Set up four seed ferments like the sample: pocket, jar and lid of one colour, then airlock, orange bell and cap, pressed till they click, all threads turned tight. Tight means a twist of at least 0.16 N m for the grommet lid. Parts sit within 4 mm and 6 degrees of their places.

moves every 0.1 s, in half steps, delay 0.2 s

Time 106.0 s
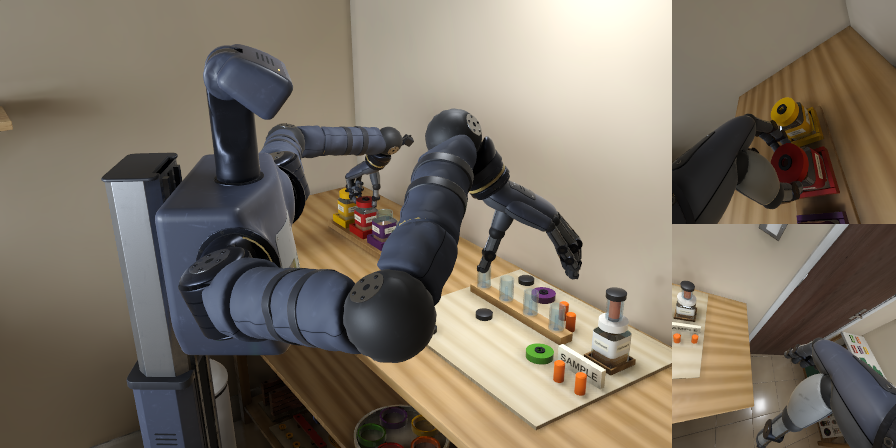C522 R562615483500600500600500492096t515488623i521606624m504606625r487607622l472604602e510593413 L511683730500600500557500418047t516484625i524422625m506423625r491460560l479460554e455622666

L500502500500598500500
L500502500500598498500t500471493m500514497r499499499l500499499
L498502498500596498500
L498502500500586500500
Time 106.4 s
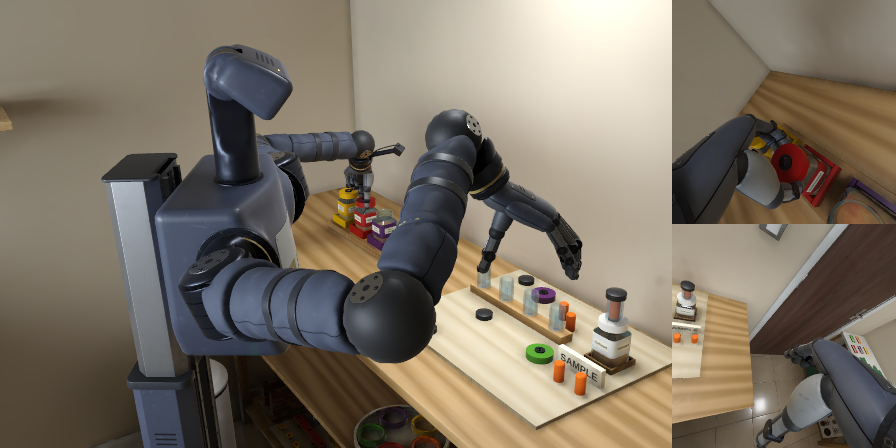C522 R562615483500600500600500492096t515488623i521606624m504606625r487607622l472604602e510593413 L511683730499600500487500401047t516484624i524422625m506423625r491460558l479460552e439624662

L498502500500576500500r500499499l500499499
L500502500498572500500
L500502500498572500500e516532501
L498502500498574498500t502471493r500498499
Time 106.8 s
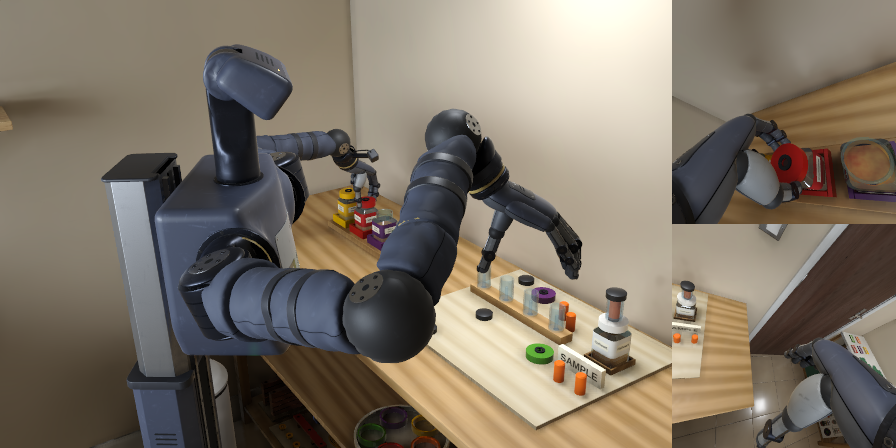C522 R562615483500600500600500492096t515488623i521606624m504606625r487607622l472604602e510593413 L511683730499600501432500427047t514484624i524422625m506422625r490459557l478458551e435625660

L498502500498578498500
L498502500500584500500
L500502500500568500500
L500500500500534500500
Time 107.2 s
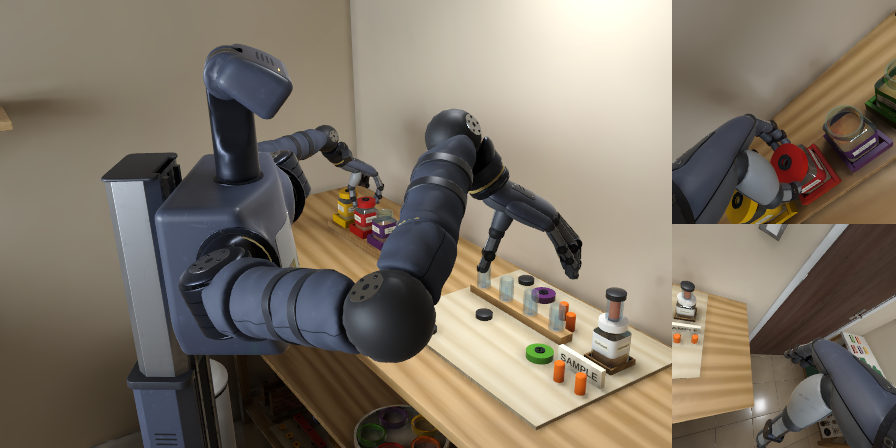C522 R562615483500600500600500492096t515488623i521606624m504606625r487607622l472604602e509593413 L511683730500600500403500474047t514484624i524422625m506422625r490457556l478458551e445631663

hold
hold
Lt502478495i499512498m501511497
L500500500500498502500t500492499i500504499m500504499
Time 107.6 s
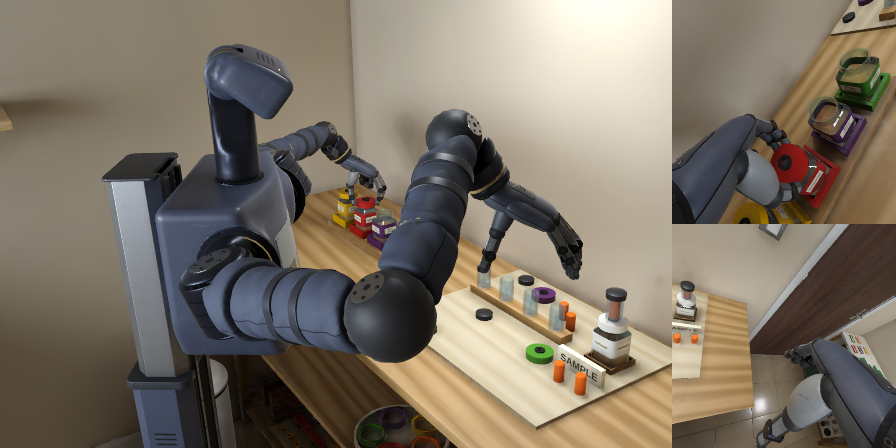C522 R562615483500600500600500492096t515488623i521606624m504606625r487607622l472604602e510593413 L511683730501600500400500497047t514484624i524422625m506422625r490457556l478458551e450630664

L500502500500492502500t500501500i500499500m500499500
L498502500500482500500t500502500i500498500m499498500
L498500500500456500500t501503500i500497500m500497500
L498500500500430500500t501503500i500496500m500496500
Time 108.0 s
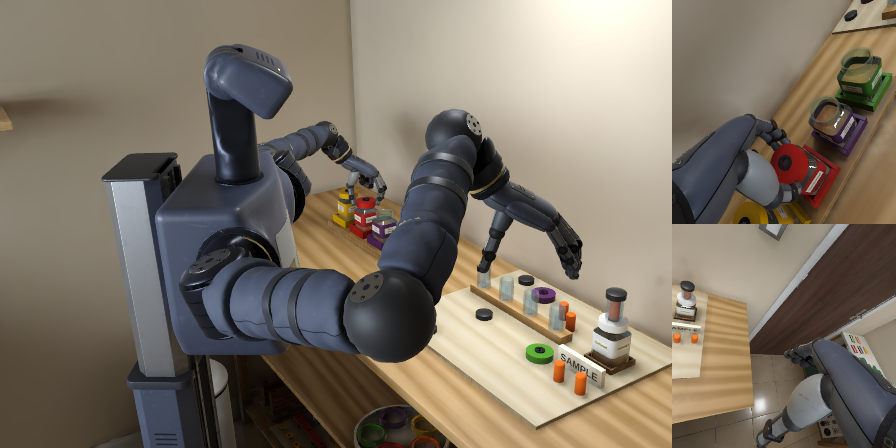C522 R562615483500600500600500492096t515488623i521606624m504606625r487607622l472604602e510593413 L511683730500600500400500493050t513486624i524421625m506421625r490457556l478458551e448631663

L500498500502422500500t501506500i499493500m500494500r500502504l500502504
L500496498502424498500t500504500i499496500m500496500l500501503e457468490
L502498498500426498500r500502507l501502506e478476496
L502500500498426498500i500501500m501500500r500500504e490482497
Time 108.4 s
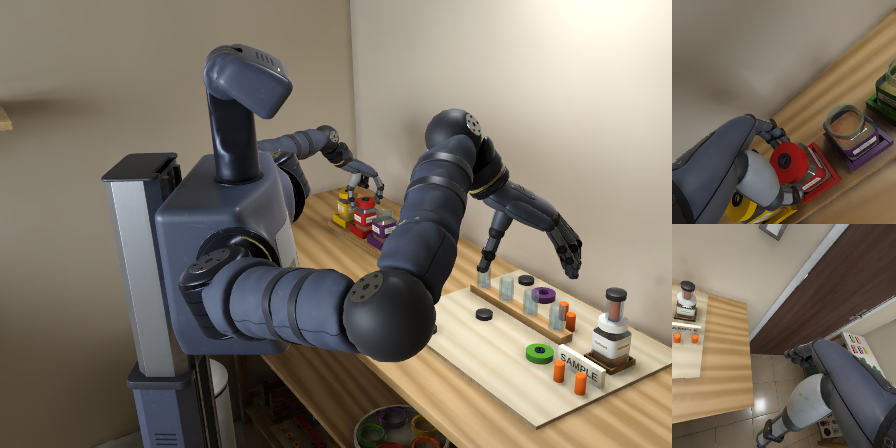C522 R562615483500600500600500492096t515488623i521606624m504606625r487607622l472604602e510593413 L510684731499600500412499453058t514490624i524416625m506416625r490457557l478459552e438628661

L502500502500426500500r500500504l500500503
L500500502500424500500t501500500l500500502e519486510
L502500500500414500500r500500502l500500502
L500500500500402500500
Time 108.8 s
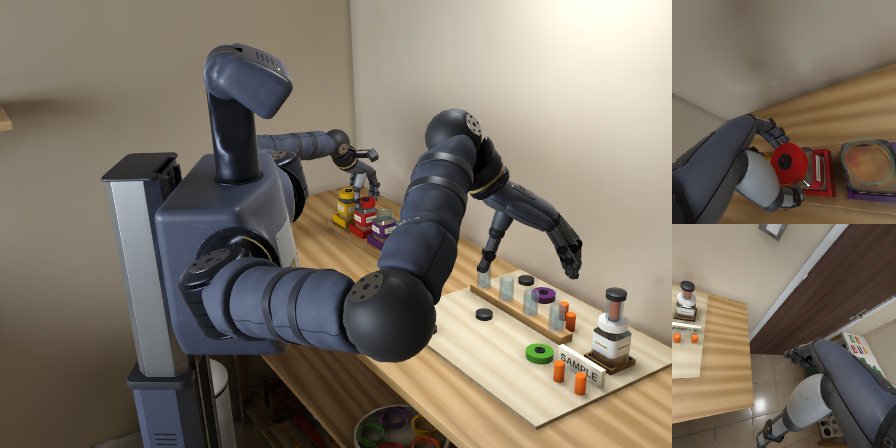C522 R562615483500600500600500492096t515488623i521606624m504606625r487607622l472604602e510593413 L510683730499600500455500411062t514492624i524415625m506414625r490459564l478460557e436622661

L500498500500398500500r500501501e568494520
L500500500500398500500r500501501
L500500500500398500500
L500500500500398502500
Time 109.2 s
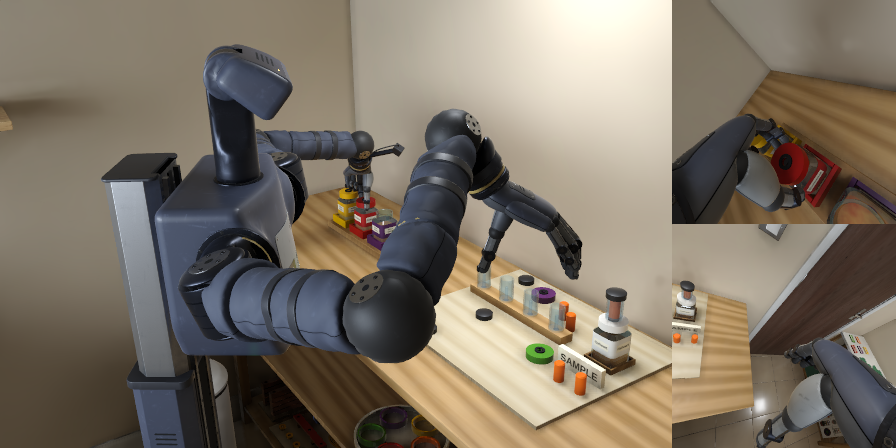C522 R562615483500600500600500492096t515488623i521606624m504606625r487607622l472604602e510593413 L510683730501600500524500403062t515492624i524415625m507414625r490460565l479461559e450621665

L500498500498398502500
L500498498498408500500
L500498498500446500500
L500498498500482500500
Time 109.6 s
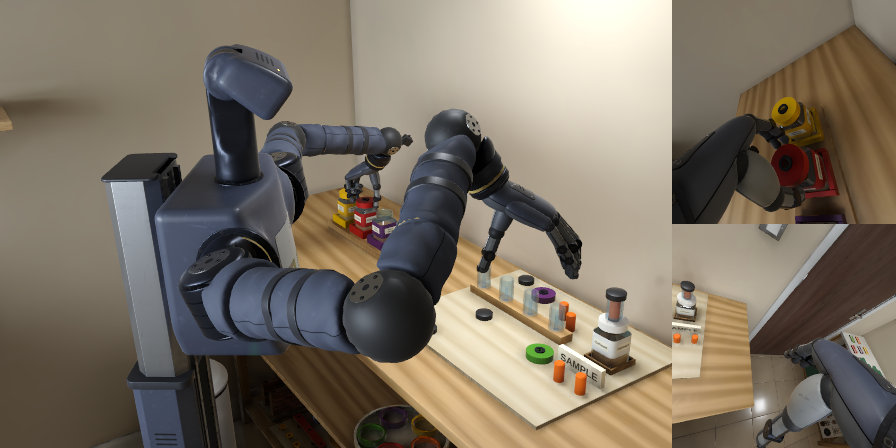C522 R562615483500600500600500492096t515488623i521606624m504606625r487607622l472604602e510593413 L510683731500600500584500446062t515492624i524415625m507414625r490460566l479461559e473618667

hold
L498498500500500500500
Lt500495500i500505500m500505500
Lt500493500i500507500m500508500
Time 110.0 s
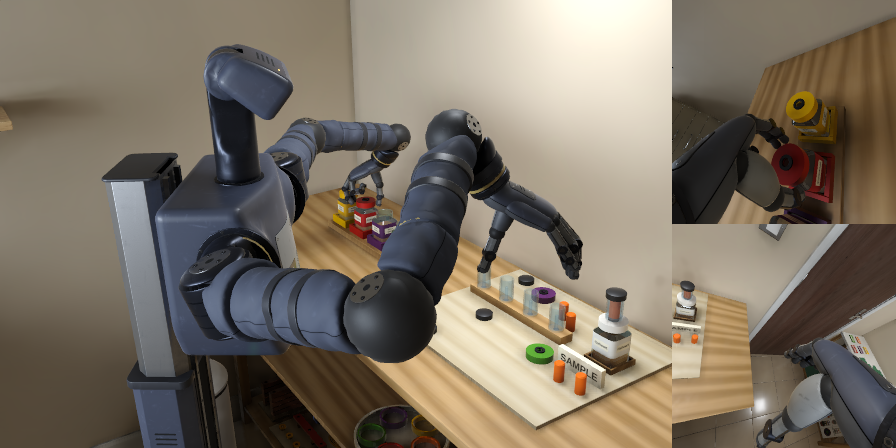C522 R562615483500600500600500492096t515488623i521606624m504606625r487607622l472604602e510593413 L510683730500600500591500459062t515492624i524415625m507414625r490460566l479461559e476617666

Lt500492500i500504500m500504499r500500499
Lt500497500i500503500m500503500r499500500
Lt500502500i500505500m500505500
Lm500505500r500500501
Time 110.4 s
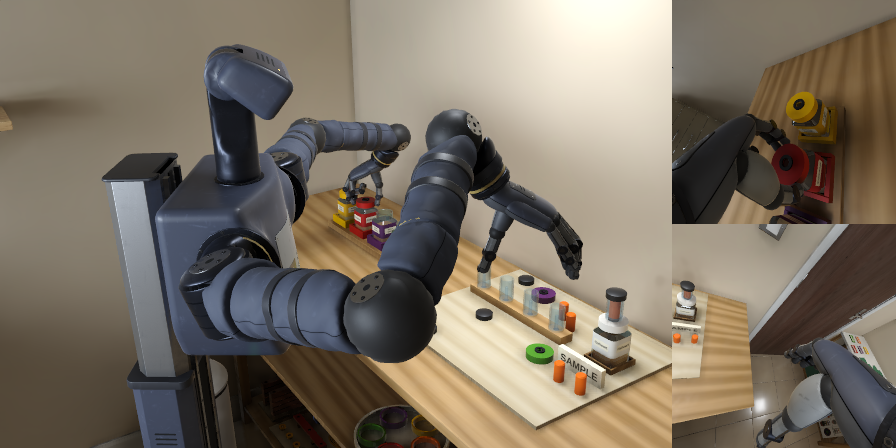C522 R562615483500600500600500492096t515488623i521606624m504606625r487607622l472604602e510593413 L511683730500600500591500459051t515487625i524421625m506421625r490460566l479461559e476617666

Lt500493500i500502500m500502500
Lt501479497i499505499m500505498r500499498l501500498
Lt502469494i499510498m499510497r500500497
L500500500t502470493i499513498m499512496r500500497l501500497
L498500500500506500500t502470493i499516497m500515496r500500497
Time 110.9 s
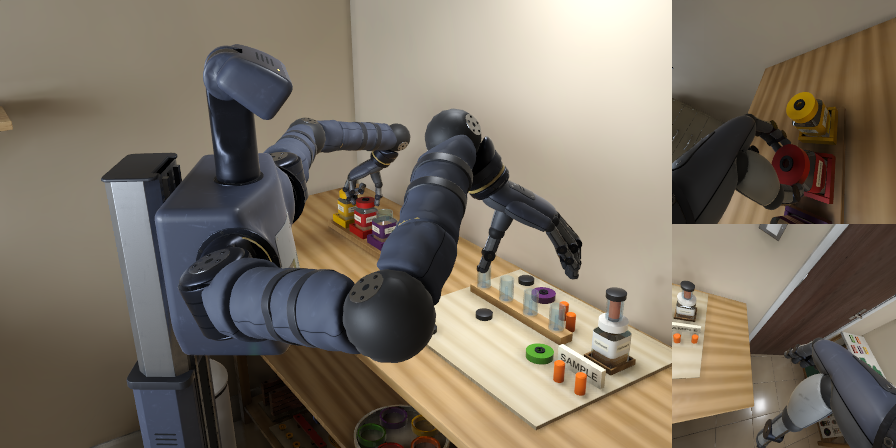C522 R562615483500600500600500492096t515488623i521606624m504606625r487607622l472604602e510593413 L511683730500600500591500459049t515486624i524422625m506422625r490460565l479461558e476617666

L498500502500526500500r500500497l500500498
L498502502500550500500r500500497l500500498
L498502502500578500500r500500497l500500498e408516499
L498502502500598500500
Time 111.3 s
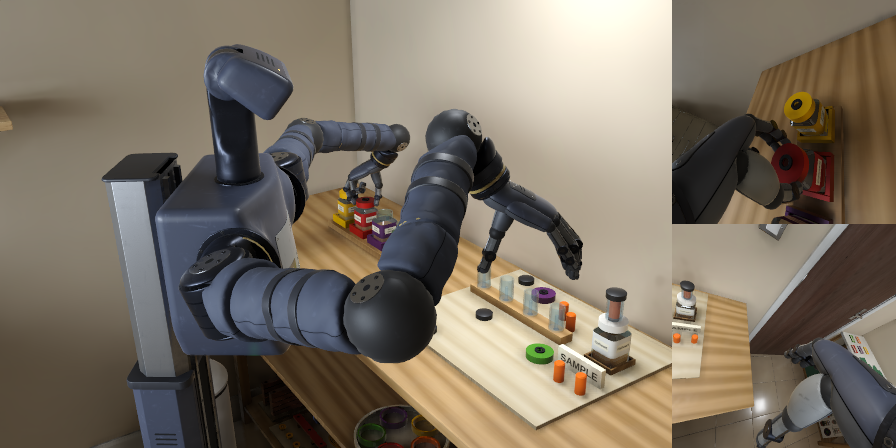C522 R562615483500600500600500492096t515488623i521606624m504606625r487607622l472604602e510593413 L511683731500600500585500448047t515485624i524423625m506423625r490460561l479460555e469618667

L498504502500608500500r500499497l500499498e389518486
L500502502500610500500
L500502502500610500500e410516476
L500502502500606500500r500499499l500499499
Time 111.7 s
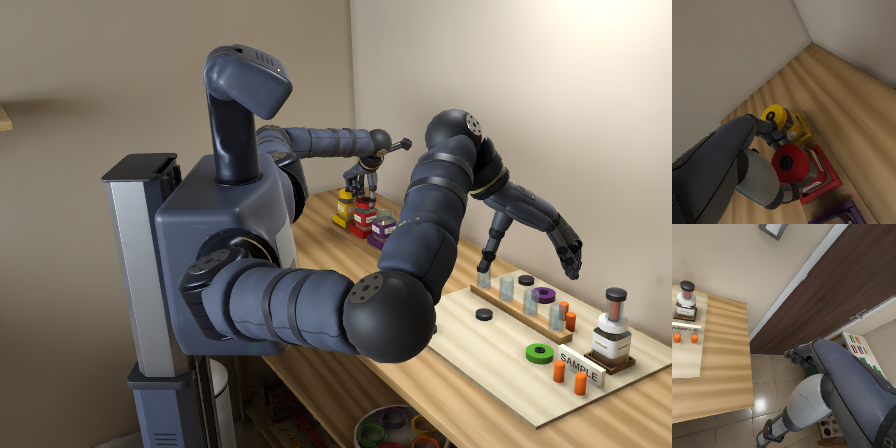C522 R562615483500600500600500492096t515488623i521606624m504606625r487607622l472604602e510593413 L510683731500600500539500408047t515485624i525423625m506423625r490460559l479460553e452621666

L500502502500592498500e451498483
L500502502500580498500
L500502502500574498500r499499499l500499499
L500502502500572498500
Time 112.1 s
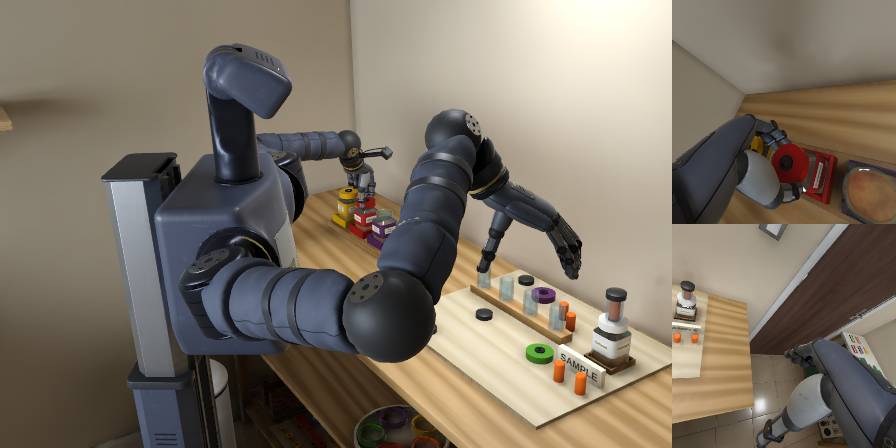C522 R562615483500600500600500492096t515488623i521606624m504606625r487607622l472604602e510593413 L510683731500600500458499409047t515485624i525423625m506423625r490459557l478459552e436622661

L500502502500570500500
L500502502500570500500e522536502
L500502500500568500500
L500502500500566498500
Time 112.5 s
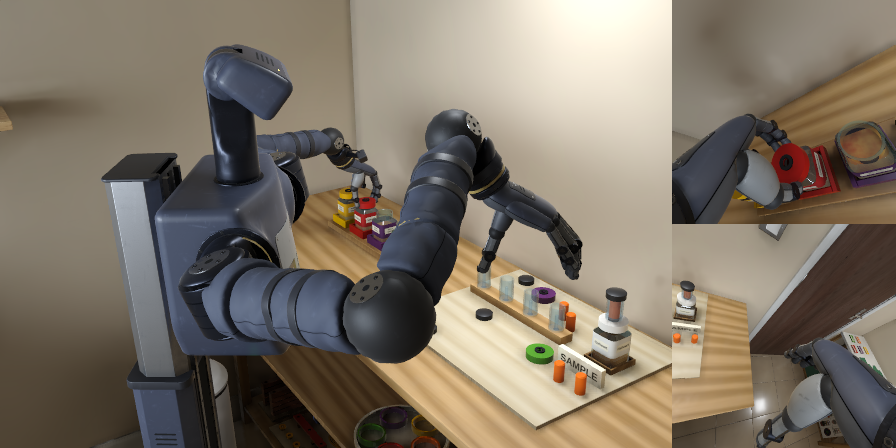C522 R562615483500600500600500492096t515488623i521606624m504606625r487607622l472604602e510593413 L511684731499600500418499443047t516485625i525423625m506423625r490458556l478458551e438627661

L500502500500556500500
L500502498500544500500
L500502498500528500500t496470493r500499500
L498502498500514500500
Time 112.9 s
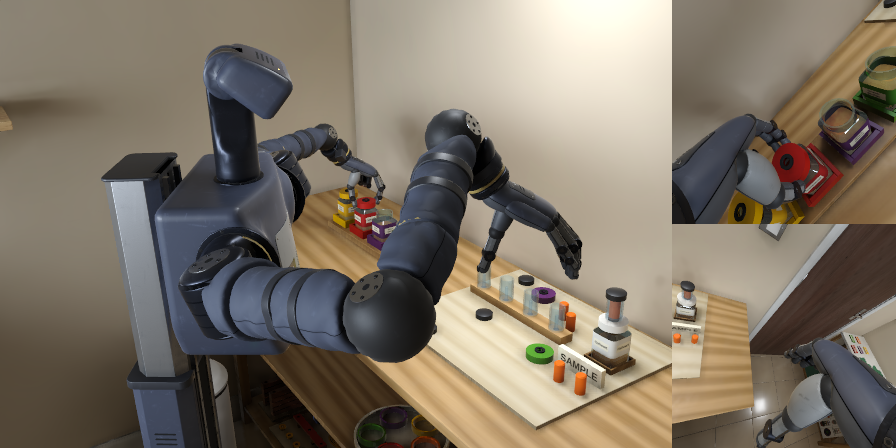C522 R562615483500600500600500492096t515488623i521606624m504606625r487607622l472604602e510593413 L511684731500600500401500483047t520485625i524422625m506423625r489458556l478458551e447630663

L498502498500508502500
L498502498500508502500
L498500498500508500500t494470493
L498500498500508500500
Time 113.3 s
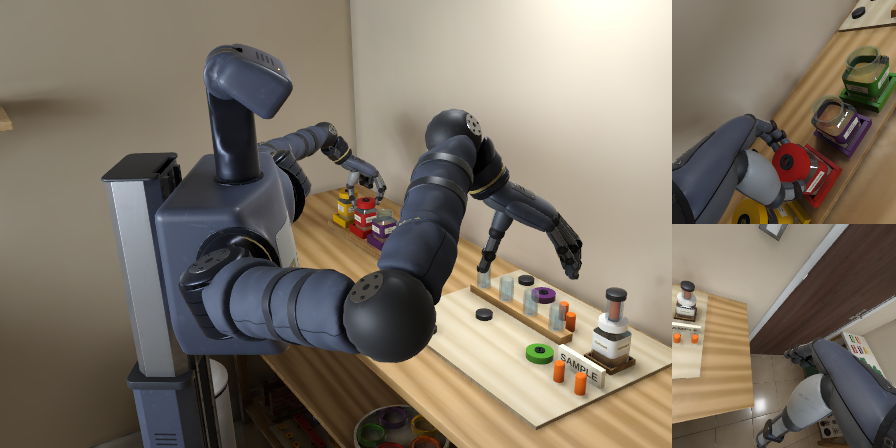C522 R562615483500600500600500492096t515488623i521606624m504606625r487607622l472604602e510593413 L511684731500600500400500493047t520485625i524422625m506423625r490457556l478458551e450629664

L500500500500498500500
Lt493470492
hold
Lt492470492
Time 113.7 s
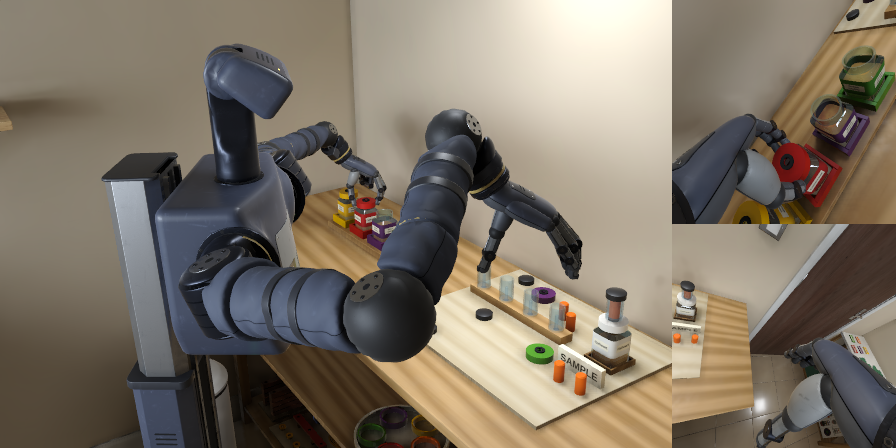C522 R562615483500600500600500492096t515488623i521606624m504606625r487607622l472604602e510593413 L511684731500600499400500493047t520485625i524422625m506423625r490457556l478458551e450630664

hold
Lt495485497i500508499m500507498
L500500500500504500500t501500500i500501500m500501500
L500500500500506500500t501501500i500498500m500499500
Lt500502500i500497500m500497500
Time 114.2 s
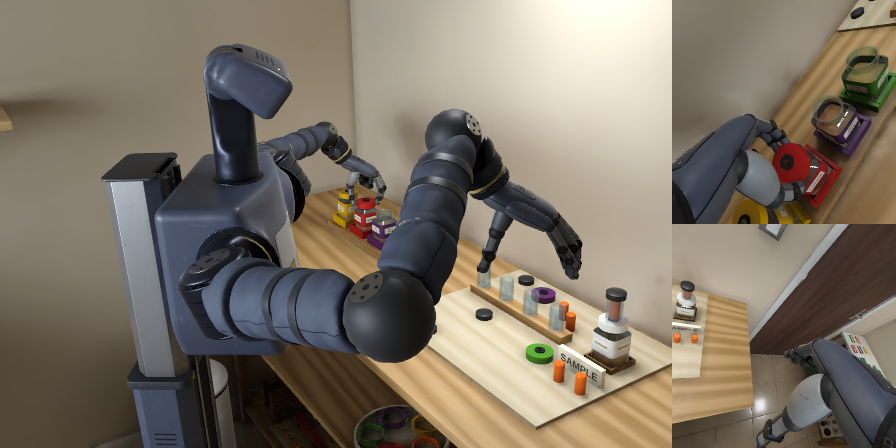C522 R562615483500600500600500492096t515488623i521606624m504606625r487607622l472604602e510593413 L511684731500600500400500493049t519486624i524422625m506423625r490457556l478458551e450630664

L498498498t499503500i500496500m500496500
L500494498500498500500t498507500i500493500m500492500r500501502l500501501
L500480500t497508500i500493500m500491500r500500504l501502505
L500462500502496500500t497505500r500501503l500501503
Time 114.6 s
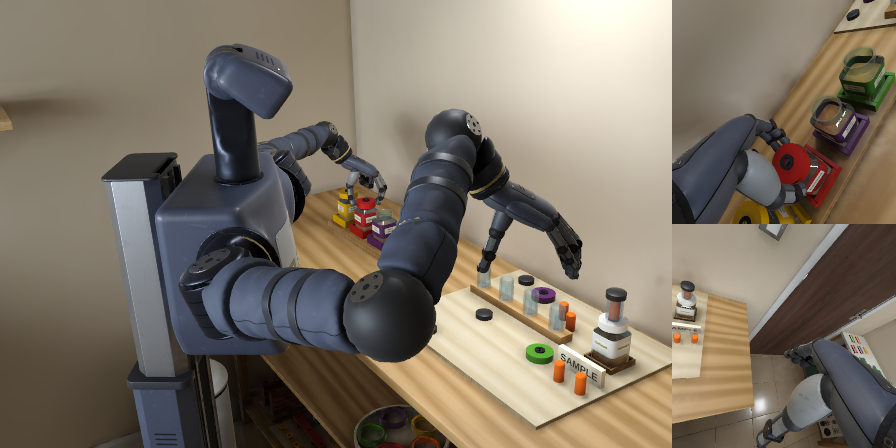C522 R562615483500600500600500492096t515488623i521606624m504606625r487607622l472604602e510593413 L511683731500600500400500494058t519491624i524417625m506418625r490457557l478458551e450629664

L513446487502494500500t497502500r501503504l501501505
L531436465500488500500i500499500m501499500r500502504l500500503
L552448443500484500500r500502504
L571474424500480500500r500500502l500500502
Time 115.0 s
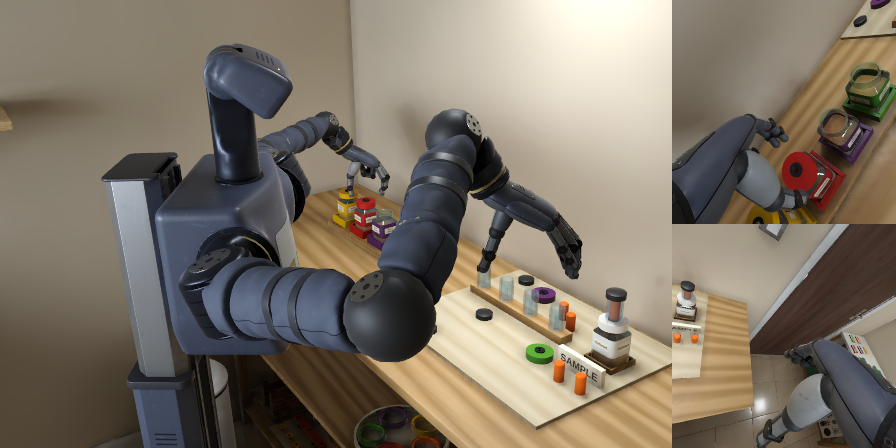C522 R562615483500600500600500492096t515488623i521606624m504606625r487607622l472604602e510593413 L514673728500600500401500489069t516496624i524412625m506411625r490460562l478460557e445627664

L580496415500480500500r500500502
L582508413498480500500
L582512413498480500500r500500502l501501501e506488503
L584510413500480498500e521486508
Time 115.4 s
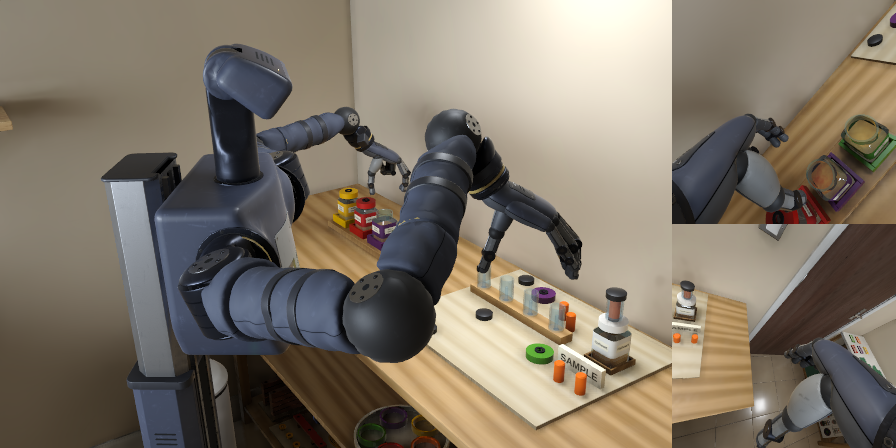C522 R562615483500600500600500492096t515488623i521606624m504606625r487607622l472604602e510593413 L530670711499600501403499474069t515496625i524412625m507411625r490460565l478460559e441623663

L582510413500480498500e535488511
L583510411498480500500r500499500
L582510413498480500500
L582512413500480500500
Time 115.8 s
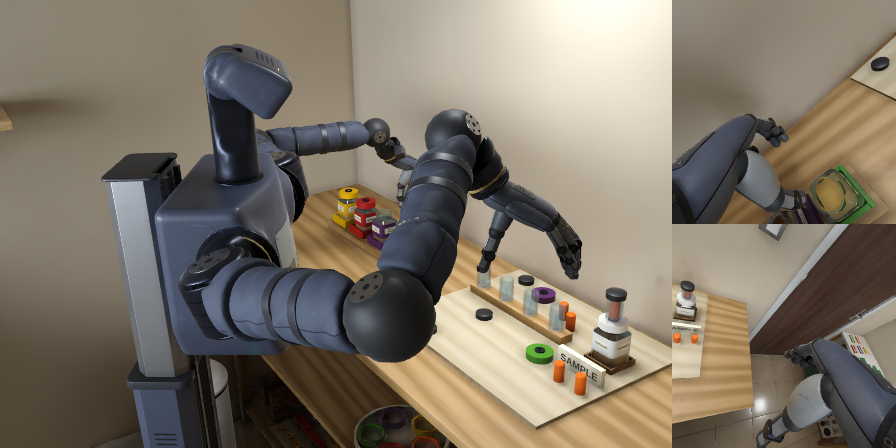C522 R562615483500600500600500492096t515488623i521606624m504606625r487607622l472604602e510593413 L548672692499600501408500461069t515496625i524412625m507411625r490460566l479461559e448621665

L582512413500478498500
L582510413498478498500
L582510413498480500500
L582510413500480500500
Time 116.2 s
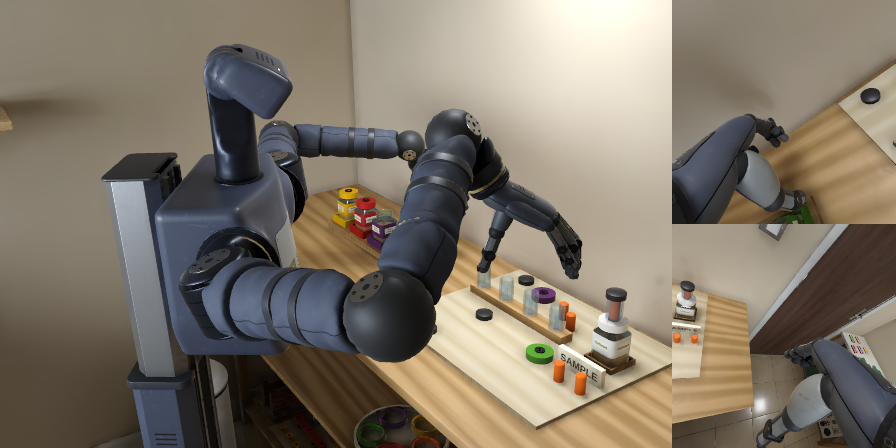C522 R562615483500600500600500492096t515488623i521606624m504606625r487607622l472604602e510593413 L566675673500600500415500447069t515496625i524412625m507411625r490460566l479461559e465617667

L582510415500480500500
L582510413500480500500
Re500500500 L582512413500480500500e618488465
L580512413500480500500e617486455
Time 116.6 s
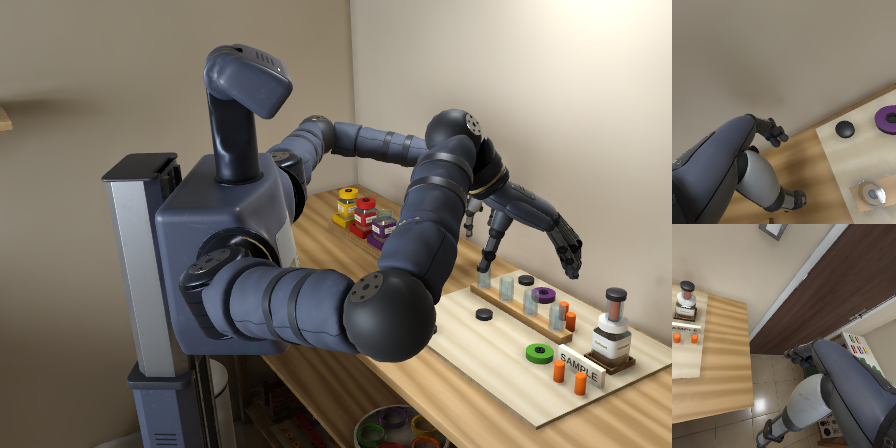C522 R562615483500600500600500492096t515488623i521606624m504606625r487607622l472604602e510593413 L583677654499600500424500435069t515496625i524412625m507411625r490460566l479461559e489616664

L580516415500480498500
L578532417500480500500
L569550428500480500500
L554570443500482500500
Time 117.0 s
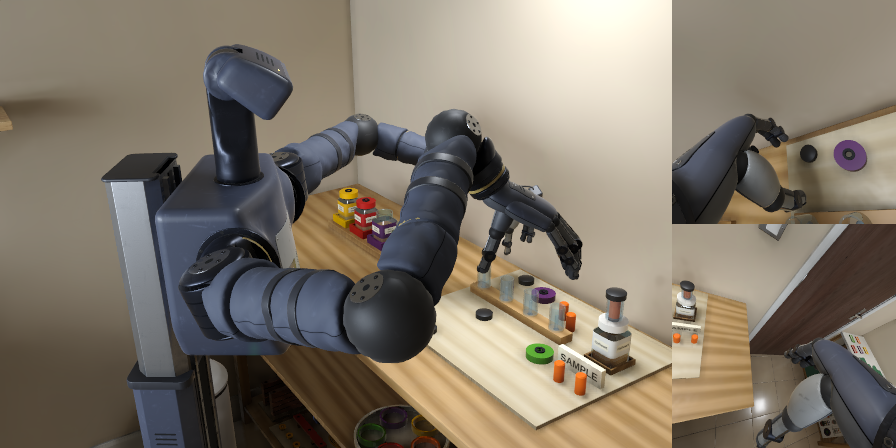C522 R562615483500600500600500492096t515488623i521606624m504606625r487607622l472604602e510593413 L601682636499600500434500425069t515496625i524412625m507411625r490460566l479461559e514615652

L534574463500484498500
L516564483500490498500e531526467
L504542496500494498500e514512483
L498518500
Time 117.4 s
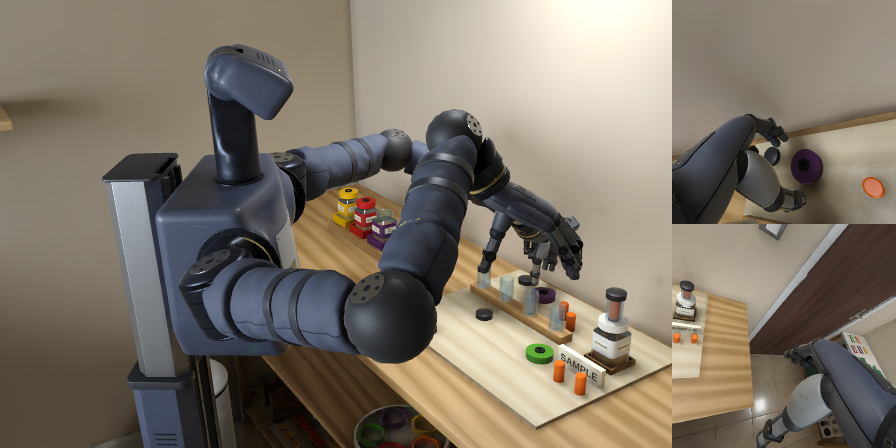C522 R562615483500600500600500492096t515488623i521606624m504606625r487607622l472604602e510593413 L609696627500600500444500417069t515496625i524412625m507411625r490460566l479461559e526621640

L498504500500500500500
hold
hold
hold
hold
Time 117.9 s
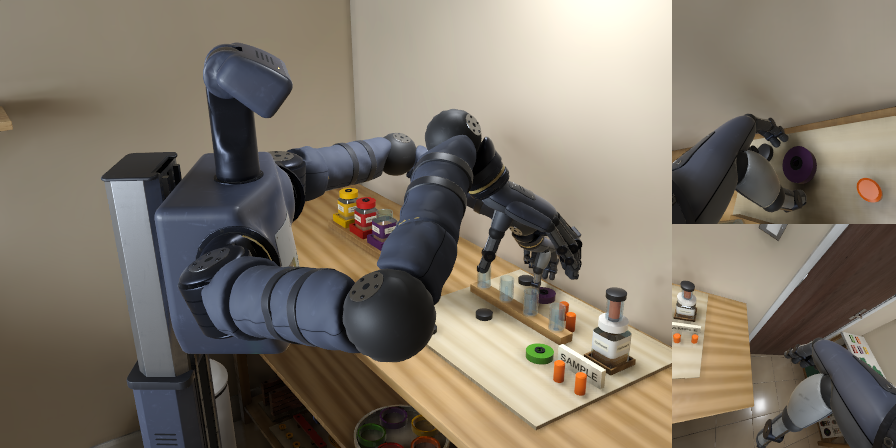C522 R562615483500600500600500492096t515488623i521606624m504606625r487607622l472604602e509593413 L609699627500600500444500417069t515496625i524412625m507411625r490460566l479461559e527622639

L498498500
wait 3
L504502504t500495500i500506500m500505500
L507508507
L506516505i500505500m500505500
L504520502t500496500i500505500m500505500
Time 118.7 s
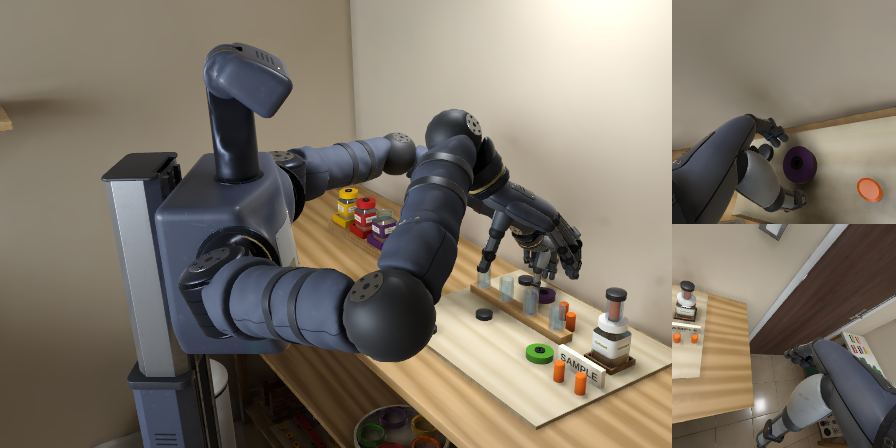C522 R562615483500600500600500492096t515488623i521606624m504606625r487607622l472604602e509593413 L609699627500600500444500417064t515493625i524415625m507414625r490460566l479461559e527622639

L502526502t500496500i500505500m500505500
L502530502t500496500i500505500m500505500
L500524500t499496500i500505500m500505500
L500514500t500501500i500501500m500505500
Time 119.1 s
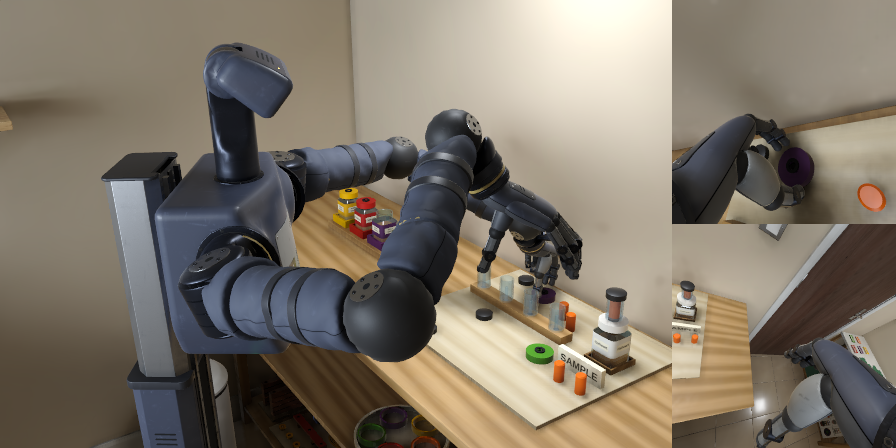C522 R562615483500600500600500492096t515488623i521606624m504606625r487607622l472604602e509593413 L610704628500600500444500417053t516488625i524421625m507420625r490460566l479461559e528625638

Lt500495500i500502500m500502500
L500504500t501483498i499506499m500506498r500500498l500500498
Lt502472495i499512498m499510497r500500497
Lt502470494i499514498m499513497r500500497l501500497
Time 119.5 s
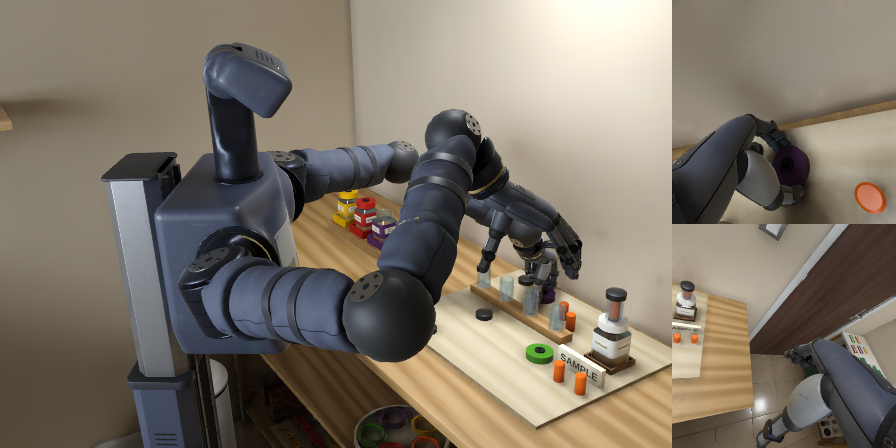C522 R562615483500600500600500492096t515488623i521606624m504606625r487607622l472604602e509593413 L610707628500600500444500417050t515488625i524423625m507423625r490460566l479461559e528626637

Lt502470493i499516497m499515496r500500497
Lm500515496r500500497l501499498
L500498500i498516497r500500497l500500498
L498478502500496500500r500500497l500500498
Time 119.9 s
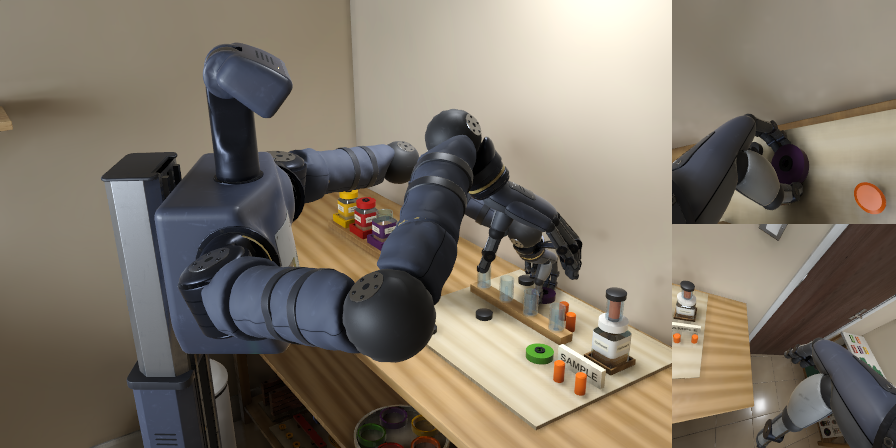C522 R562615483500600500600500492096t515488623i521606624m504606625r487607622l472604602e509593413 L610707628500600500444500417047t515486624i524424625m506423625r490460563l479461556e528626637

L496452504500490500500
L482426516500478500500r500499497l500499498
L465414531500468500500e477456528
L443420551500462500500
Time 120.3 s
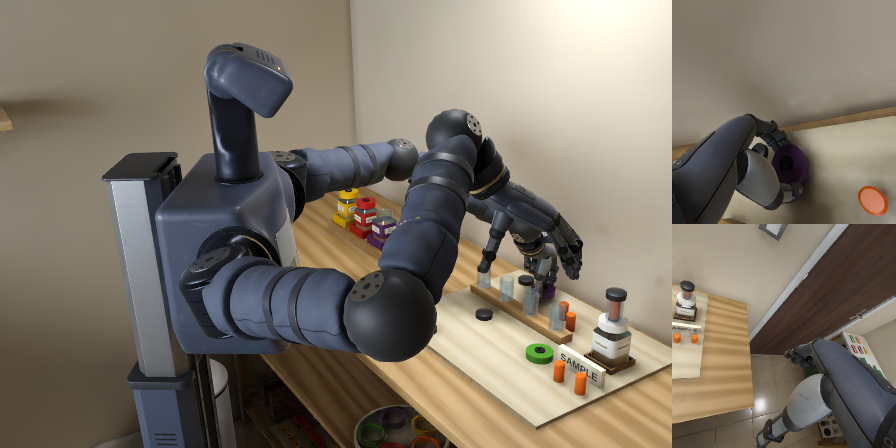C522 R562615483500600500600500492096t515488623i521606624m504606625r487607622l472604602e509593413 L609700629500600500449500414047t515486624i524424625m506423625r490460559l479460554e527622639

L428436566500460500500r499499499l500499498
L416456579500460502500
L412468582500460502500
L410474582500460502500t503470493r500499499
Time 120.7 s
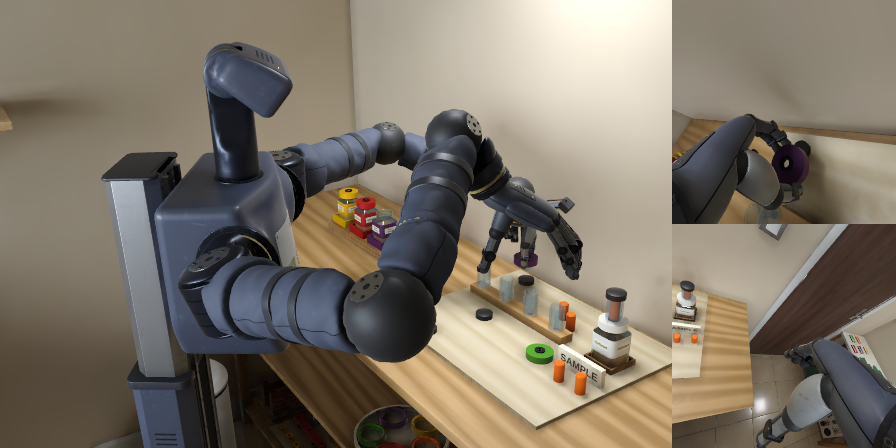C522 R562615483500600500600500492096t515488623i521606624m504606625r487607622l472604602e510593413 L597684640501600501475501403047t515486624i524424625m506423625r490459557l478459551e517616649

L410476582500460500500
L410478582500458500500
L410480582500458500500
L412478582500460502500
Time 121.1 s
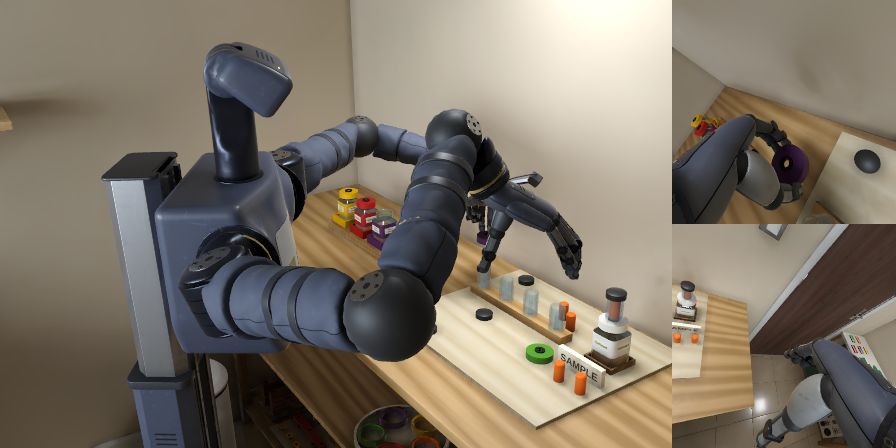C522 R562615483500600500600500492096t515488623i521606624m504606625r487607622l472604602e510593413 L577679658501600500505500400047t515486624i524424625m506423625r490458556l478459551e501615659

L412478582500460502500
L410478582500460500500
L410478582500460500500
L410478580500460502500
